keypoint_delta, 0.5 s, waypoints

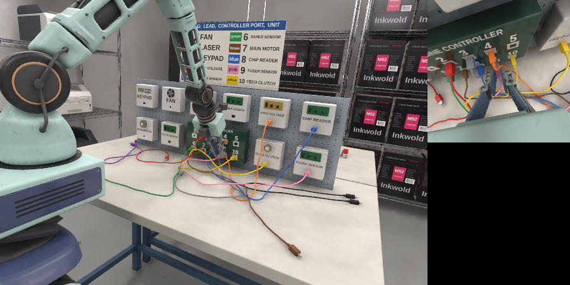R 40 291 1008, 29 81 51, 87 0 -49, 15. Base. Camera 369, 2 24 97, 100 -7 0

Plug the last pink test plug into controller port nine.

R501504505513501492487501506 B500500500
